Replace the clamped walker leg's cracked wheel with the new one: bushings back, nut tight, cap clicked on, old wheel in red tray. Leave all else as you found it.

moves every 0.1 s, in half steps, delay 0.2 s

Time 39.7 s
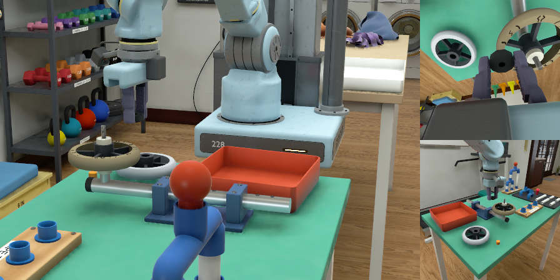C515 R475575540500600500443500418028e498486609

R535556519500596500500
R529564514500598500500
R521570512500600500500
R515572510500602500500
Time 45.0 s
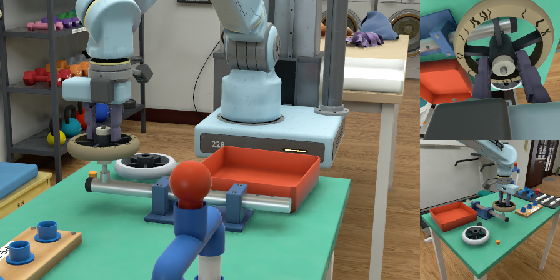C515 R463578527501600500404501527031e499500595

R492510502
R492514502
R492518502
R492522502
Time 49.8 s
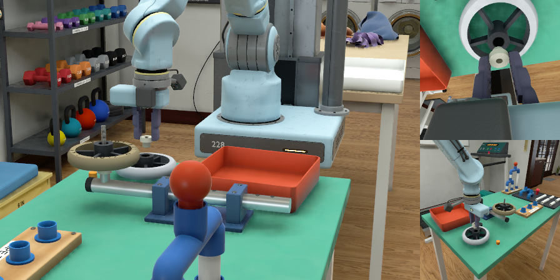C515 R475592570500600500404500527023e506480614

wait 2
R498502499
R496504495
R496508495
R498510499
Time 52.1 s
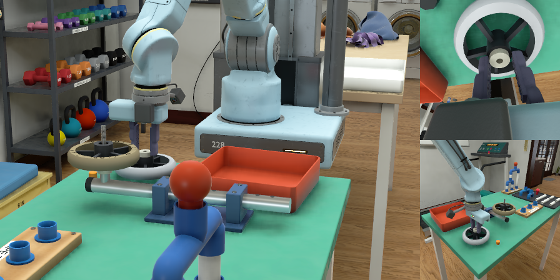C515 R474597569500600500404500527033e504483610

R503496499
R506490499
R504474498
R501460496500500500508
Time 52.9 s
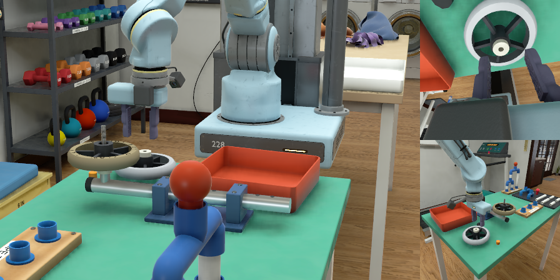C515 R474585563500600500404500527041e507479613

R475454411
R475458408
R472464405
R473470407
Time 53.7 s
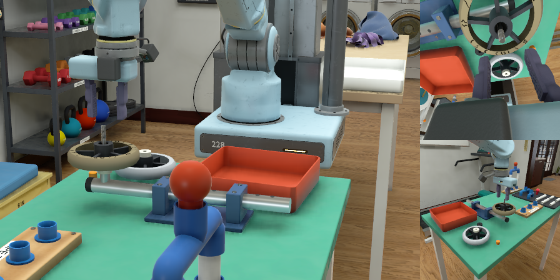C515 R464571527500600501404500527041e501497596

R497548501
R499540502
R500528500
R500520500500500500494
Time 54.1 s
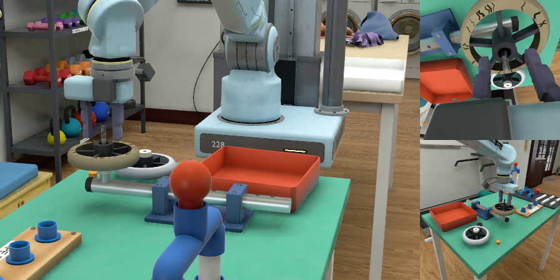C515 R464580526500600500404500527041e500501594

R497512501
R496504502
R496500502
hold
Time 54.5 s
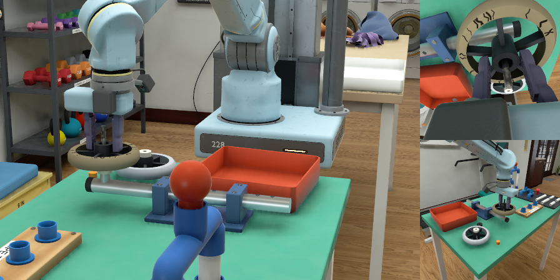C515 R463583526500600500404500527035e499502593

R500500500500500500465
hold
R500500500
hold
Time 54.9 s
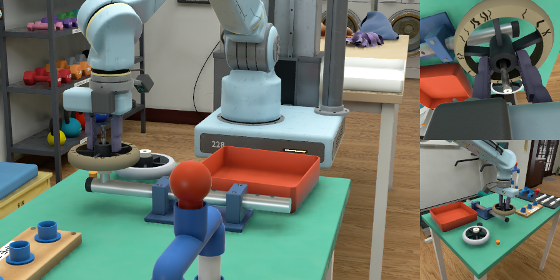C515 R463583527500600500404500527032e499502593

hold
hold
R492498502498500496500
R485496504497500493500
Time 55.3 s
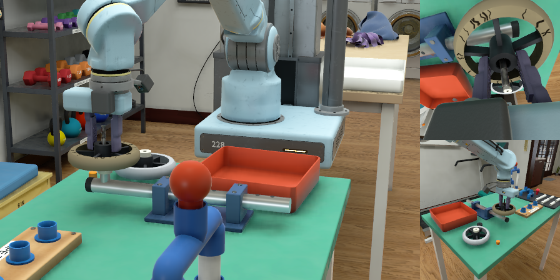C515 R463583527500600500404500527031e499502593

R482490505497500493500
R482484505
R485476504
R485468504
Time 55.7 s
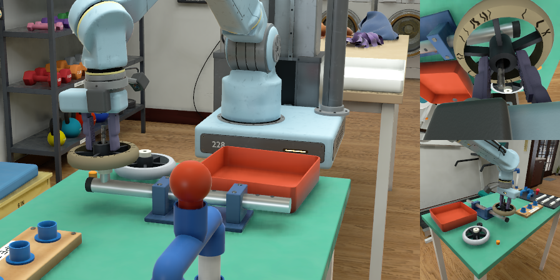C515 R462582527507600499404507527031e495503594

R483468503
R483468503501500503500
R482464505498500499500
R483462503
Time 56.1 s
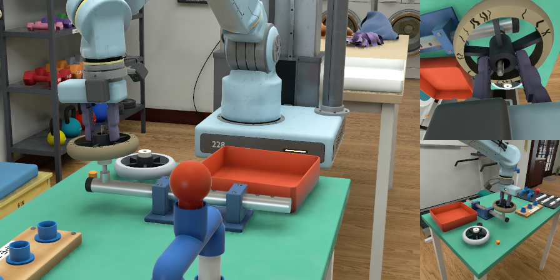C515 R462577527508600499404508527031e495501595

R494464501501502513500
R504470498504500522500
R504480498502500518500
R501494498502500508500
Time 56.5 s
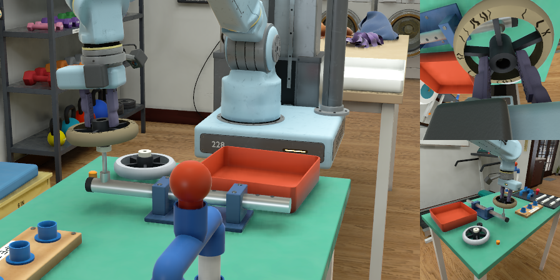C515 R463571527502600499404502527031e498499596

hold
hold
R488508504496500485500
R479516506493500474500
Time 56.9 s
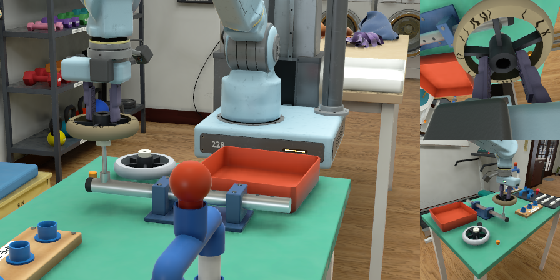C515 R463571527500600500404500527031e499498596

R482510505497500491500
R489504502504500519500
R494506501512500539500
R498506499514500548500
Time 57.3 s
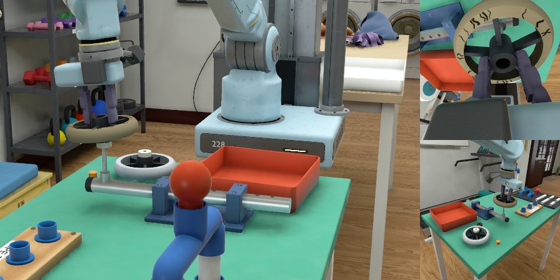C515 R463572527503600499404503527031e496499597

R506508499509500533500
R509508497502500511500
R506502499497500491500
R500494500493500474500
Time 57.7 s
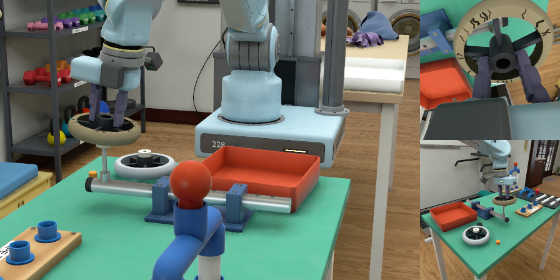C515 R464572526486599504405485527031e506499594

R494488501487500458500
R491488503484500451500
R485496504489500466500
R482504505497500491500
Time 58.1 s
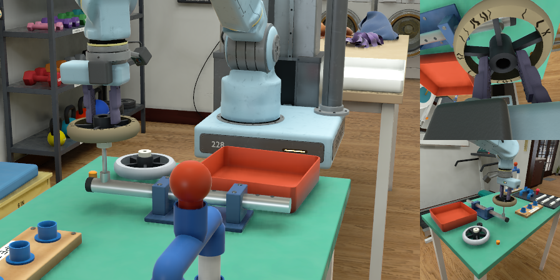C515 R462571527517599495405517527031e494499598

R488502504504500515500e521498490
R492500502509500533500e552492484
R497502501515500553500
R501504498517500562500
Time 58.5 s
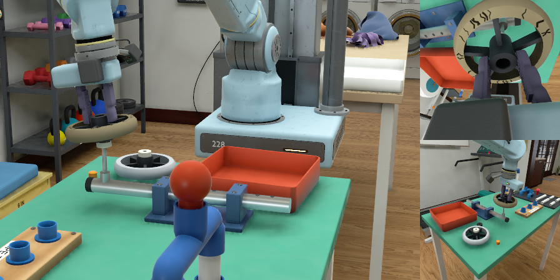C515 R462571527509600498404509526031e496499596

R507504497512500544500
R509504497503500514500
R504496498496500488500
R498486499491500467500
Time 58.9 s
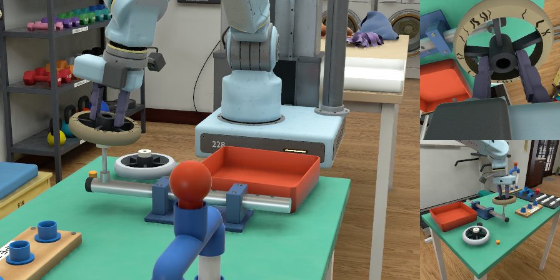C515 R464572526481598505405481526031e509499593

R493484503484500448500
R488486504481500442500
R482494505488500461500
R481504504496500488500
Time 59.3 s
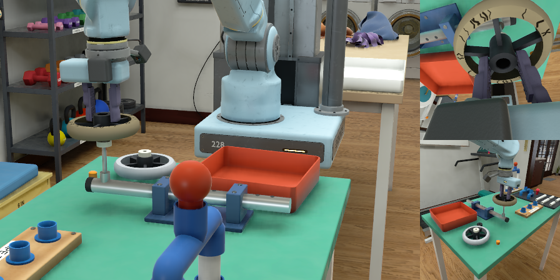C515 R462570527519598495405519526031e494499597

R488502504505502518500
R494500501512502537500
R500500500517500557500
R503502499518500567500
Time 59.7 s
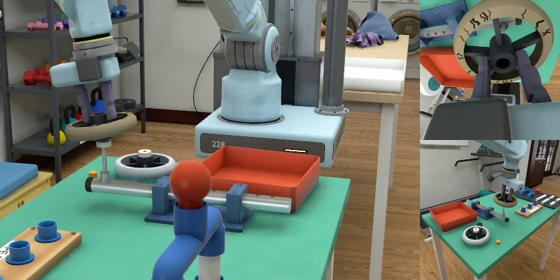C515 R462570527510599498404511527031e495500597

R508504498511500548500
R509504497503500517500
R504496498497500486500
R499488502491500467500
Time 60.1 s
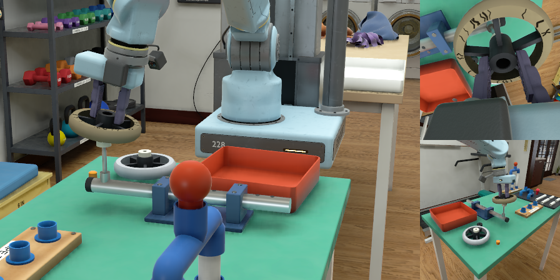C515 R464571526480598505406480527031e509498593

R493486503485500447500
R488486504482500437500
R482498505487500458500
R481508507495500489500
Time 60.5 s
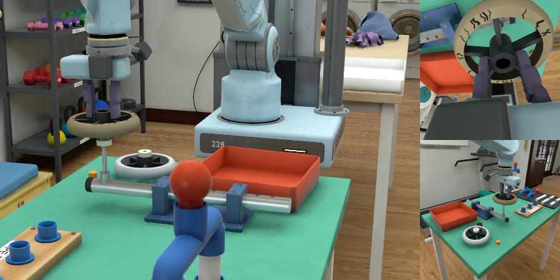C515 R462569527515599496405516527031e493499598

R488504504505500518500
R494498501512500537500
R500498500515500556500
R504500498518500567500
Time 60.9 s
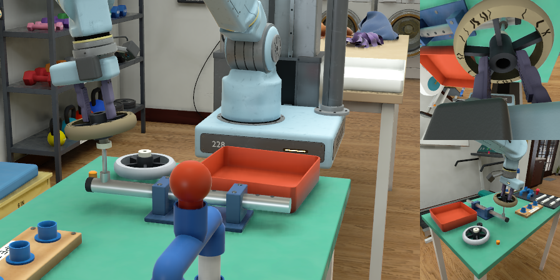C515 R462570527506600499404506526031e495499597

R507500497512500544500
R508498498503500509500
R499492502494500479500
R491484503490502464500
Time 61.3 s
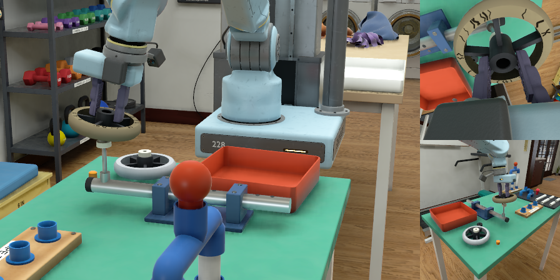C515 R464570526485599505405484526031e508498594

R488486504492502473500
R496492502
R503496499
hold
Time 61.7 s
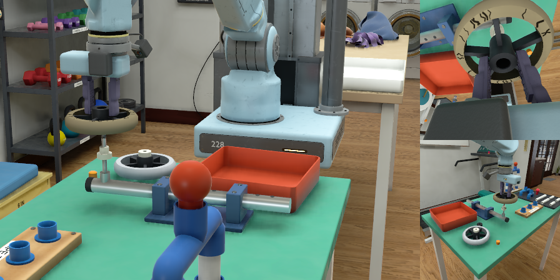C515 R463568527500600500404500527031e500498596

hold
hold
hold
R500482500
R502464501
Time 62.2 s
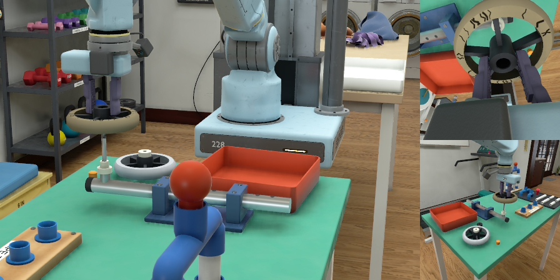C515 R463568527500600500404500527031e500498596

R517450507
R542450513
R567468523
R584492529
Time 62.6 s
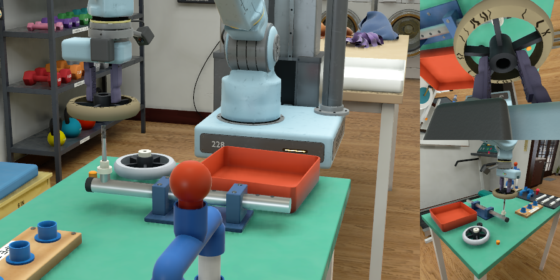C515 R467559528500600500404500527031e503493600

R593510533
R594520532
R590528531
R585532531
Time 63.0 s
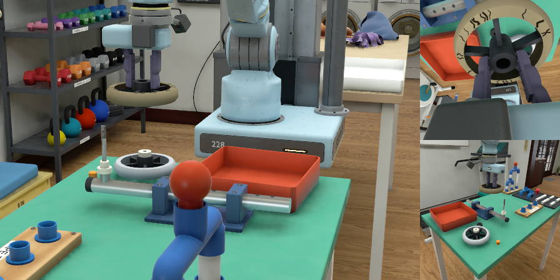C515 R486560535500600500404500527031e514483607

R587534532
R587538529e548486515
R585542528
R582544528
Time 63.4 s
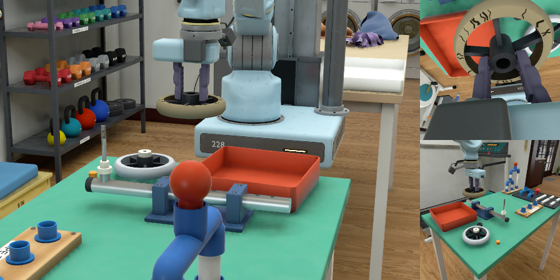C515 R505568542500600500404500527031e524479611

R579548529
R574552526
R559552520
R539552514
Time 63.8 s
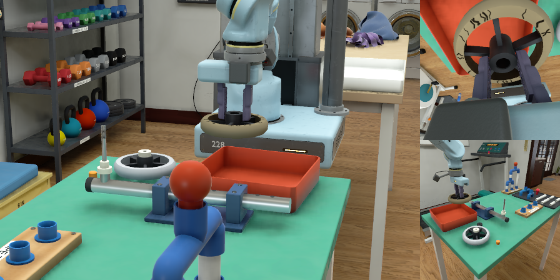C515 R521577548500600500404500527031e532478612

R519564508
R505576503
R497564501
R500542500
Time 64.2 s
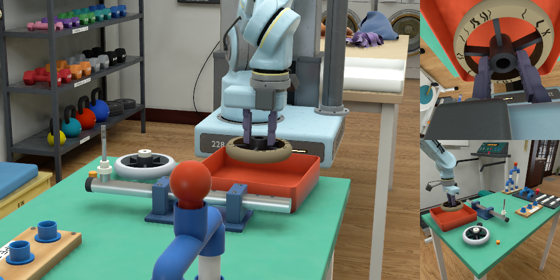C515 R528591550500600501404500527031e535484606

R502522501
R500512500
hold
hold
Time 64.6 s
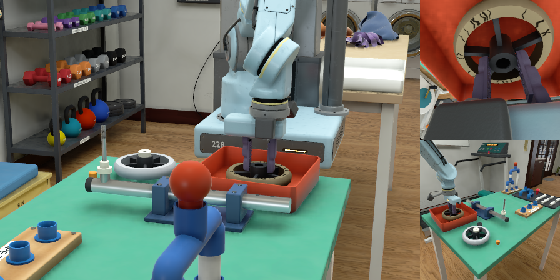C515 R528599550500600500404500527031e535487603

hold
R500500500500500500510
hold
hold
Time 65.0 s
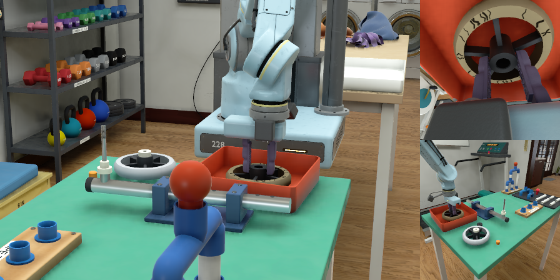C515 R528600550500600500404500527033e534487602

hold
R500498500
R503494499
R506482499
R503468499
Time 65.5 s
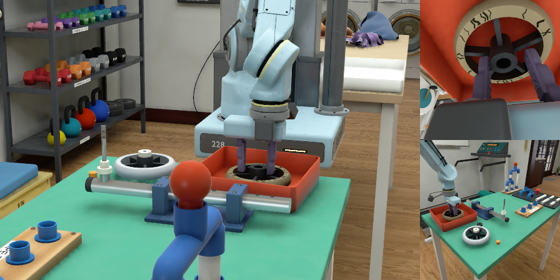C515 R528599550500600500404500527041e535487603

R487460506
R459464514
R434474523
R418482529
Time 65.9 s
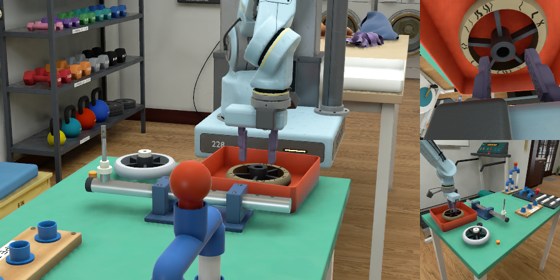C515 R525592551500600500404500527041e533482607

R414486532
R411488532
R410490534
R410494534
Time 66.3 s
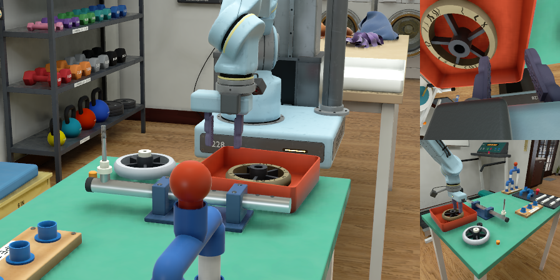C515 R506588558500600500404500527041e522479612

R411496532
R410498534
R420504530
R437512523
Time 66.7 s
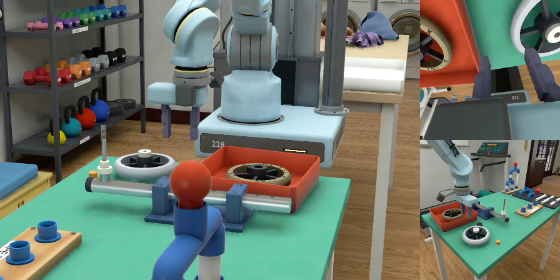C515 R488587564500600500404500527041e511477615

R459520514
R481524507
R496520502
R500510500
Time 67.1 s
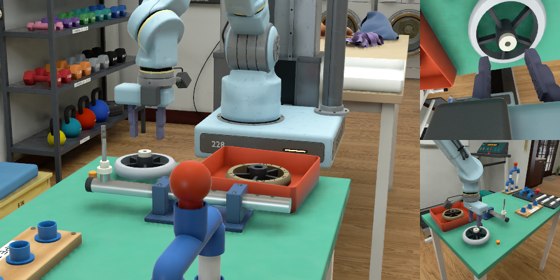C515 R476590568500600500404500527041e505479614

hold
hold
hold
R500524500
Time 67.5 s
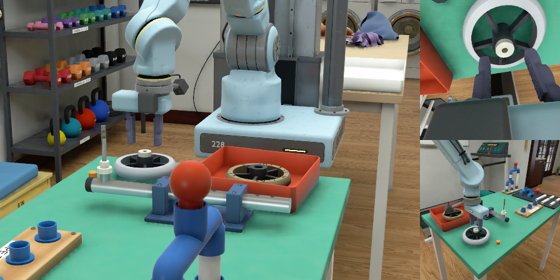C515 R476592568500600500404500527041e505480613

R498544499
R498542499
R497526501500500500494e497514483
R496512502
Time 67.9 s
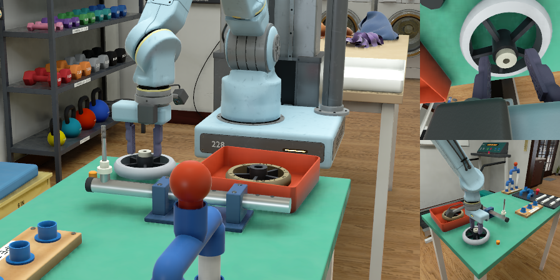C515 R476599568500600500404500527041e503484609

hold
R497500501
R498500499500500500465
hold
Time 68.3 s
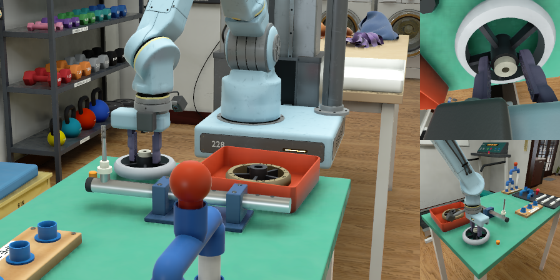C515 R475601568500600500404500527033e502485608

R499498502
hold
hold
hold
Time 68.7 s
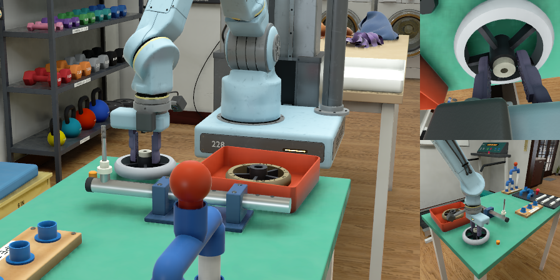C515 R475601569500600500404500527031e502485608

R500484500
R499466497
R497440493
R496422485
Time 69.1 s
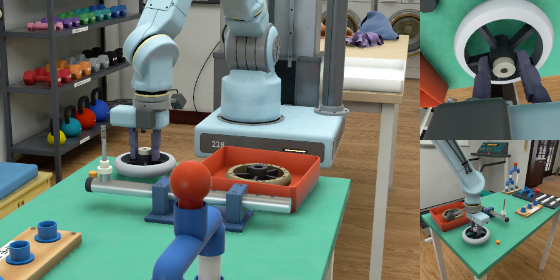C515 R475596568500600500404500527031e503483610

R491412470
R486408452
R480414436
R477422427
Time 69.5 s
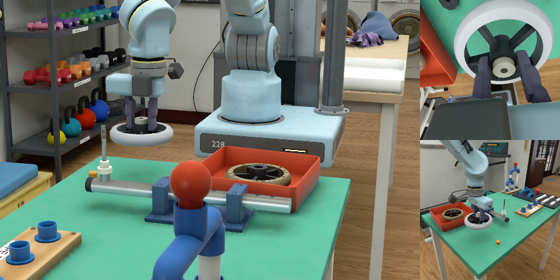C515 R473579562500600500404500527031e507478616

R477434420
R474442413
R473454410
R473466410
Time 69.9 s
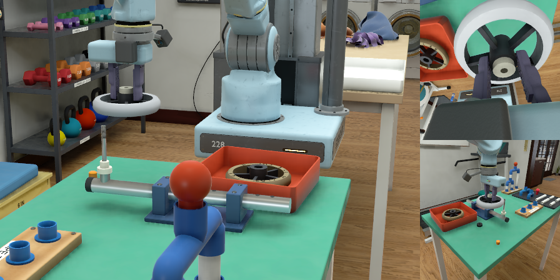C515 R467562542500600501404500527031e505482610

R476486424
R481508439
R489522466497500501500
R498528489
